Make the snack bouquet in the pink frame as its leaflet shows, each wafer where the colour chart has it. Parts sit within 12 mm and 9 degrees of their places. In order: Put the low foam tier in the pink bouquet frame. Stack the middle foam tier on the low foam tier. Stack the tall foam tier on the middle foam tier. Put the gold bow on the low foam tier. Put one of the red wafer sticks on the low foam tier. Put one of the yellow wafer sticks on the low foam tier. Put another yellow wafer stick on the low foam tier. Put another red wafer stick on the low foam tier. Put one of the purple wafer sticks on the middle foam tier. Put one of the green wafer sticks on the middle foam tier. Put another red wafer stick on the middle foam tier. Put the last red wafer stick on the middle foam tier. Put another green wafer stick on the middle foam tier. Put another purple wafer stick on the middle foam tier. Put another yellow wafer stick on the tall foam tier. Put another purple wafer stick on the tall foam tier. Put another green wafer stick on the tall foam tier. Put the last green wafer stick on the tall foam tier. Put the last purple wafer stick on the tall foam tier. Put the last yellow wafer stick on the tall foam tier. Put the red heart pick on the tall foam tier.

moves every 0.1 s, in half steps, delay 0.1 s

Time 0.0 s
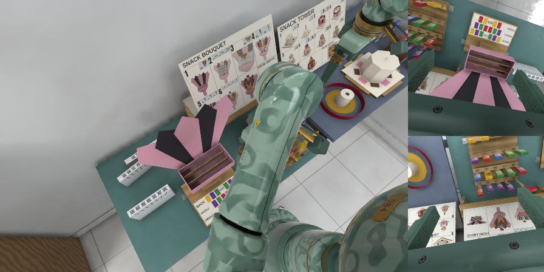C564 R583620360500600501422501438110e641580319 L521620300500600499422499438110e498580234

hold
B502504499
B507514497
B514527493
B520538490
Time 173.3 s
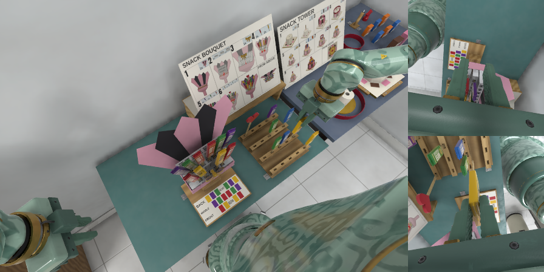C564 R561652337485598491558501419012e640576330 L429618257514598512443499582022e416566179

R405450497501500497500
R405448499503498497500
R405448497503498497500
R405450497503500497500
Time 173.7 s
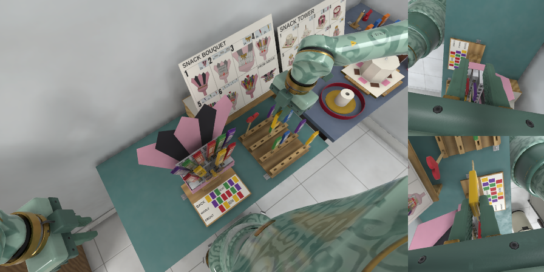C564 R540640336488599493558501419012e622577341 L429619257514598512443499582022e416566179

R405448497e400476529
R405448497501500497500
R405452492503500497500
R405458486503500497500
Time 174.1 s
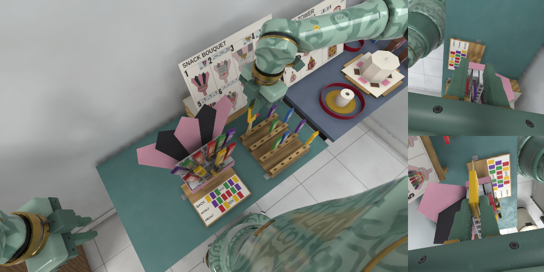C564 R519629335491599494558501419012e599572348 L429619257514598512443499582022e416566179

R406470473505500494500
R406484461506500494500
R408498449508500493500
R415506443508500491500
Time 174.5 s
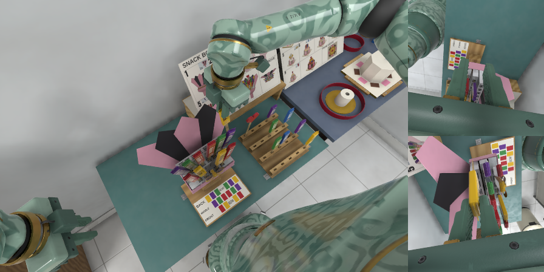C564 R498624328496600498558501419012e574568347 L429619257514598512443499582022e416566179

R416508439508500491500
R416508439508500491500
R416510441508500491500
R414510439508500491500
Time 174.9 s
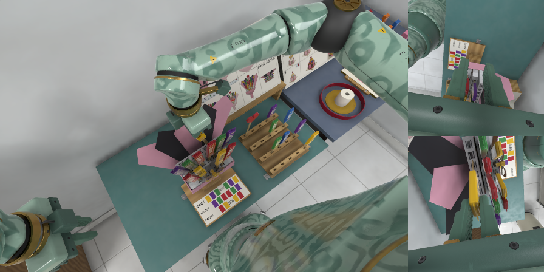C564 R480626314504600504558501419012e549566337 L429619257514598512443499582022e416566179

R416508441508500491500
R421508443506500494500
R435506453505500496500
R451506465505498496500
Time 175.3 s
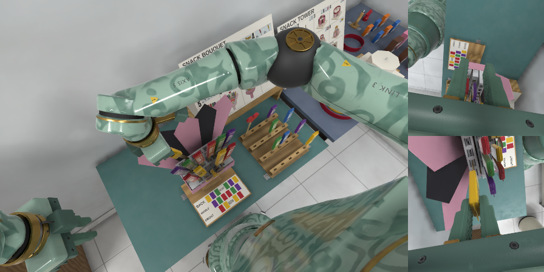C564 R464627303510599508558501419012e528566318 L429619257514598512443499582022e416566179

R474502483
hold
hold
R503500501
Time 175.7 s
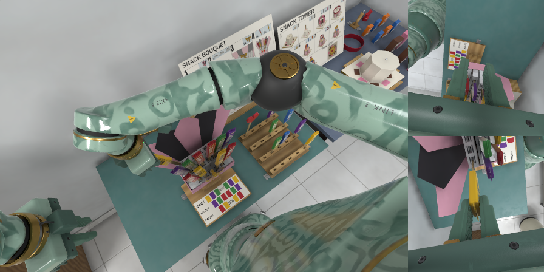C564 R457628298512599511559502419012e521567308 L429619257514598512443499582022e416566179

R502500499
hold
R500504500
R500510500499500498500
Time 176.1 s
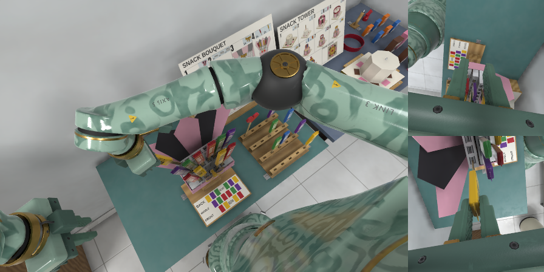C564 R457628298512599510559502419012e521567308 L429619257514598512443499582022e416566179

R503516501501500497500
R505520503
R508526506
R511532509
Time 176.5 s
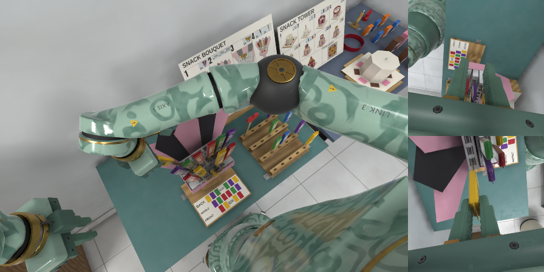C564 R457632299513599511559501419012e521569307 L429619257514598512443499582022e416566179

R511532509
R510530505
R508520504
hold
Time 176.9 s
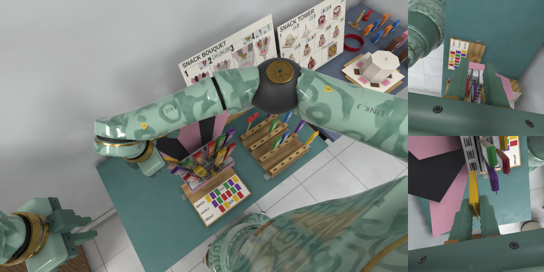C564 R459639300513599511559501419012e522573310 L429619257514598512443499582022e416566179

hold
hold
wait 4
R500498500500500500510
hold
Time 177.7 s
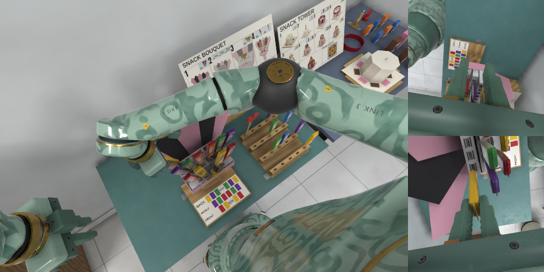C564 R460640300513599511559501419012e522573310 L429619257514598512443499582022e416566179

hold
hold
hold
hold
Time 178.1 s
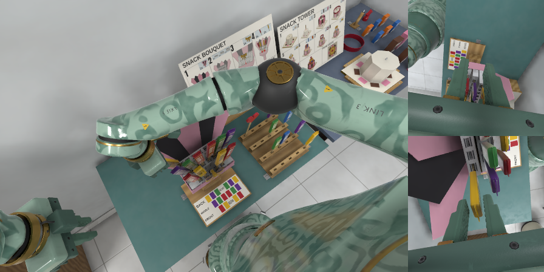C564 R459640301513599511559501419022e522573310 L429619257514598512443499582022e416566179

hold
R499470498
R502444499
R529450518499500503500
R563470539497500503500
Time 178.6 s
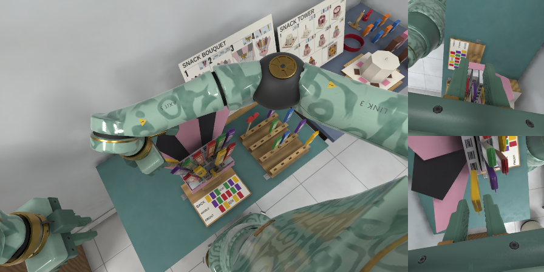C564 R459635300513599511559501419022e523570311 L429619257514598512443499582022e416566179

R582488554495500504500
R590498560495500504512
R590504558497500503500
R590504558497500503500
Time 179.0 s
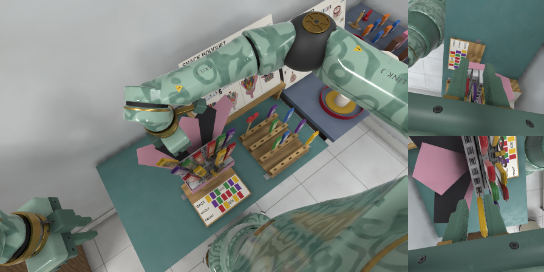C564 R475630311509599508559501419033e538566329 L429619257514598512443499582022e416566179

R591506557497502503500
R592506559497502503500
R590508560495500504500
R588512558495500504500
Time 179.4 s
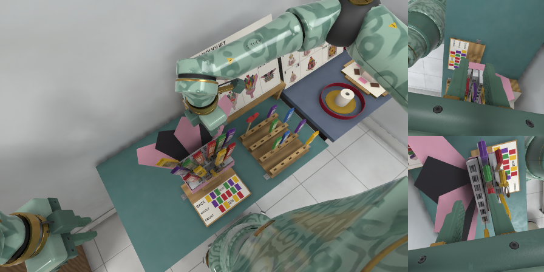C564 R494631324506600506558502419034e560567343 L429619257514598512443499582022e416566179

R586520559497500503500
R581530558497500505500
R577542557497500505500
R573552559497500503500
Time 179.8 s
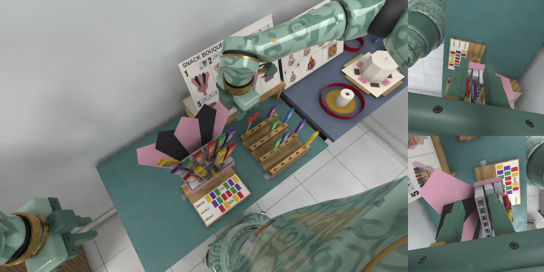C564 R512635337502600503559502419034e582570348 L429619257514598512443499582022e416566179

R564562555497500503500
R559566553497502505500
R557570553497502505500
R556570551497500505500
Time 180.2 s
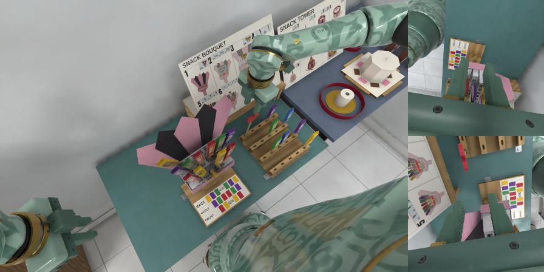C564 R527649350498600500558501419034e598576348 L429619257514598512443499582022e416566179

R557572553497500505500
R557570553497500505500
R556570551497500505500
R556570551
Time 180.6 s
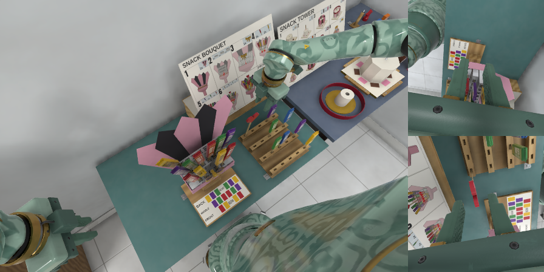C564 R539664361495600497558501419034e607584345 L429619257514598512443499582022e416566179

R556568551499502503500
R556564550499500504500
R549554541
R541542529
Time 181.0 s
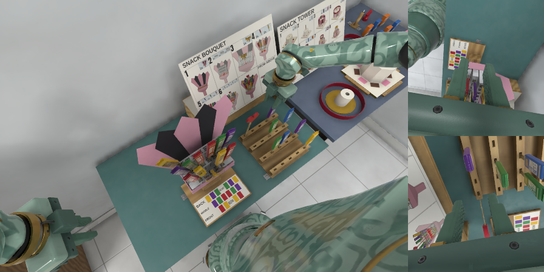C564 R551680373492600495558501419034e611590343 L429619257514598512443499582022e416566179

R521522514500502500500
R506506505
hold
hold
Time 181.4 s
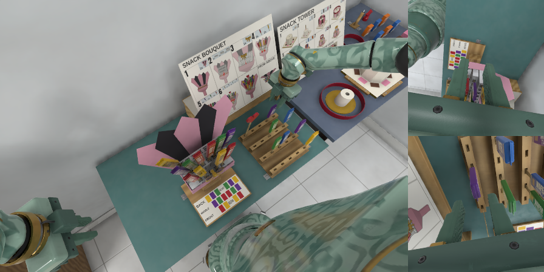C564 R557686377492600495558501418034e611593342 L429618257514598512443499582022e416566179

hold
hold
R502512499500500500497
R502528499502498499496
R501538502
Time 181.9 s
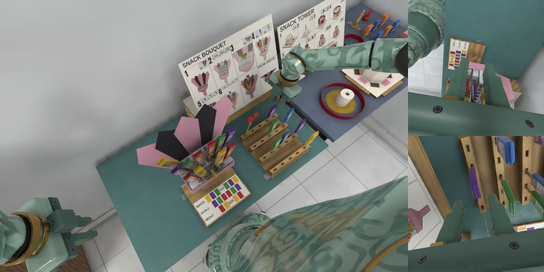C564 R557687377492600495558501418032e610594342 L429619257514598512443499582022e416566179

R501538504500500500497
R497532505
R495522506502500499497
R497510503
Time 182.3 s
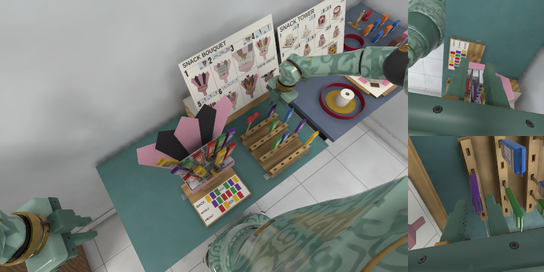C564 R557695378492600496558501419027e606599341 L429619257514598512443499582022e416566179

R500504500500500500497
hold
R500498500500500500497
hold
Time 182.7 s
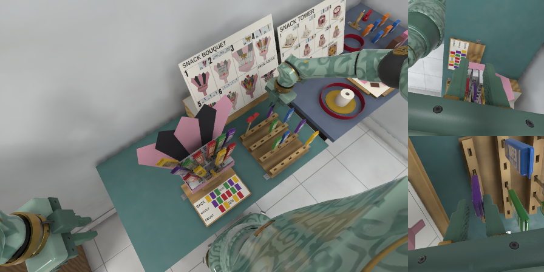C564 R556696378492600496558501419021e605600341 L429619257514598512443499582022e416566179

R500498500500500500497
hold
R502500499500500500497
hold
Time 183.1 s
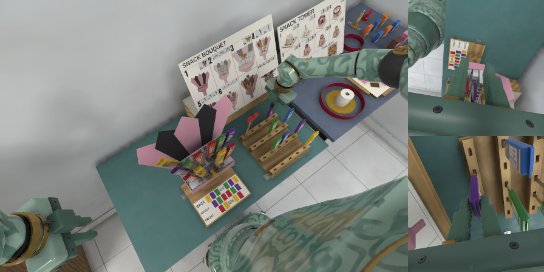C564 R556696378492600496558501419015e605600341 L429619257514598512443499582022e416566179

R500500500500500500497
hold
hold
hold
R502472499
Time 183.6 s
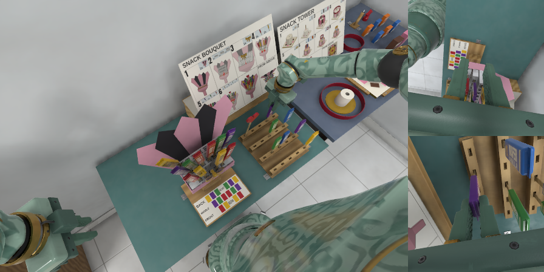C564 R556696378492600496558501419011e605600341 L429619257514598512443499582022e416566179

R501442497
R507418487500502500500
R512408471
R503410455e553444496
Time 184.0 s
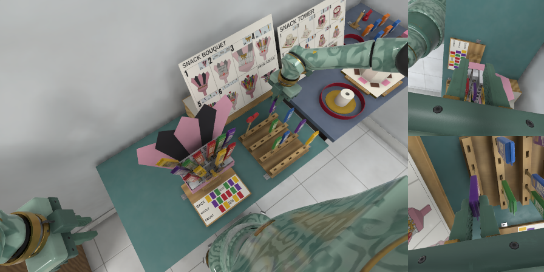C564 R557683377492600496557501418011e611593342 L429619257514598512443499582022e416566179

R486418442e537452497
R460428439
R435434441498498501500
R426438444
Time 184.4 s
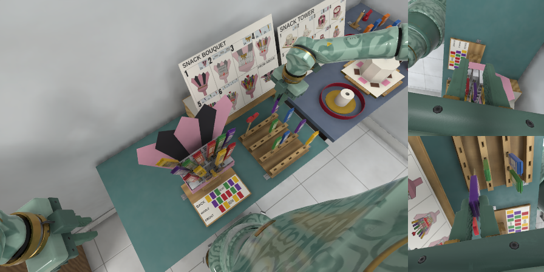C564 R552665364492600497557502418011e619583342 L429619257514598512443499582022e416566179

R424440444
R426440446
R427438448500498500500
R427436450501498497500
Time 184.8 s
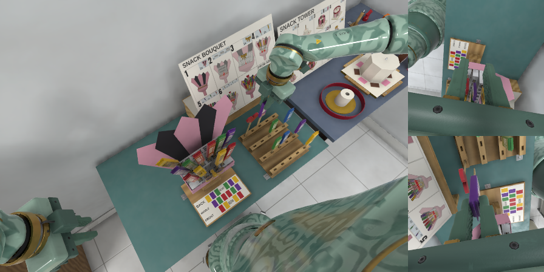C564 R537654354492600496558502419011e611580345 L429619257514598512443499582022e416566179

R428436451501500497500
R426434452501500497500e425466513
R427434454503500495500
R427434454503500495500
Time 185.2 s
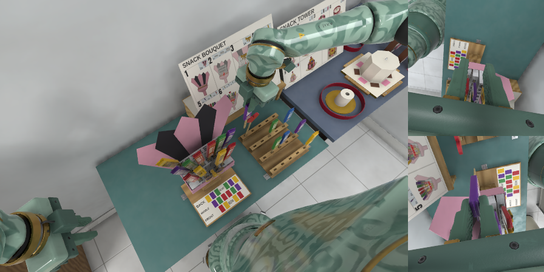C564 R519638342494600498558502419011e597574348 L429619257514598512443499582022e416566179

R424436453503500495500
R421448449503500495500
R418462446505500494500
R417480442506500494500
